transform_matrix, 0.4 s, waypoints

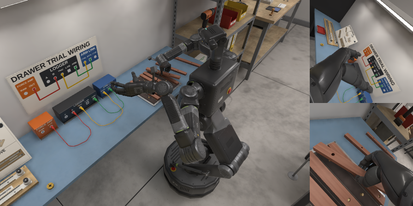R 495 -142 880, 6 1 -100, 33 -94 1, 22, tips 15 28 125, 21 65 126, 4 65 126, -13 64 122, -28 61 109. L 257 457 1308, 96 -23 -14, -22 -97 9, 96, tips 15 12 123, 21 -106 124, 4 -106 125, -13 -107 122, -28 -104 102. Base. Camera -418 984 1994, 47 -52 -71, -75 -66 0
right matrix: 0.943 0.328 0.062 0.495 0.328 -0.945 0.010 -0.142 0.061 0.011 -0.998 0.880; gripper: 0.022; thumb: 0.015 0.028 0.125; index: 0.021 0.065 0.126; middle: 0.004 0.065 0.126; ring: -0.013 0.064 0.122; little: -0.028 0.061 0.109
left matrix: 0.159 -0.218 0.963 0.257 0.059 -0.971 -0.230 0.457 0.986 0.093 -0.142 1.308; gripper: 0.096; thumb: 0.015 0.012 0.123; index: 0.021 -0.106 0.124; middle: 0.004 -0.106 0.125; ring: -0.013 -0.107 0.122; little: -0.028 -0.104 0.102
base: 0.000 0.000 0.000

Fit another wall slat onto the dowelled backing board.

right matrix: 0.995 0.072 0.063 0.493 0.072 -0.997 -0.009 -0.120 0.062 0.013 -0.998 0.873; gripper: 0.007; thumb: 0.015 0.051 0.117; index: 0.021 0.052 0.122; middle: 0.004 0.060 0.124; ring: -0.012 0.059 0.120; little: -0.028 0.062 0.109
left matrix: 0.159 -0.219 0.963 0.256 0.057 -0.971 -0.231 0.457 0.986 0.092 -0.142 1.308
